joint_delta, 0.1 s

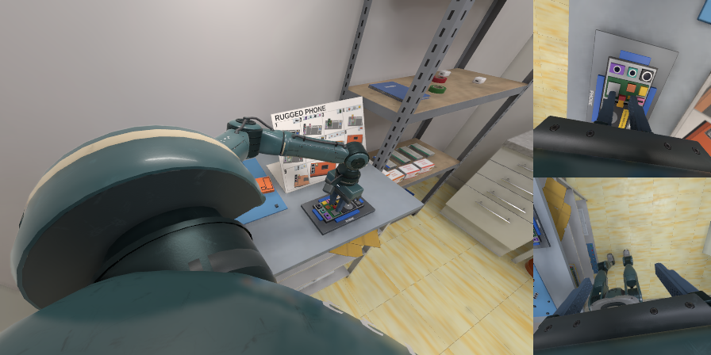R joints 121 41 -89 119 -59 97 -100, 328 -130 370, 0 0 -100, 0 -100 0, 110. L joints 62 50 -77 84 74 -80 -153, 497 303 42, 0 -1 -100, 12 99 -1, 24. Torso joints 479. Base. Head 58 43. Camera 73 70 562, 39 62 -68, 85 -53 0

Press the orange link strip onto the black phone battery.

R500500500501500500500500 L508508505514505487504500 B500500500
